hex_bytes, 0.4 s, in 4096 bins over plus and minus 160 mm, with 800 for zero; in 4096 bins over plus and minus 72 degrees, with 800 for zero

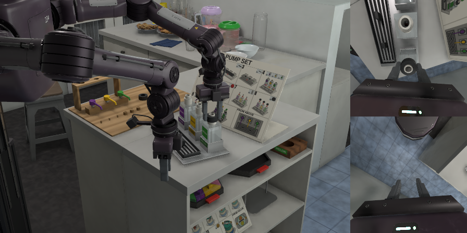R -35 624 957, 0 100 0, 12 0 99, 40. L 124 644 1349, 0 100 0, 97 0 26, 42. Base. Camera 783, -1 43 90, 100 1 0

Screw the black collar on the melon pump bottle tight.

800800800800800800A1E7FD7FC80F806801DA9B49800800800
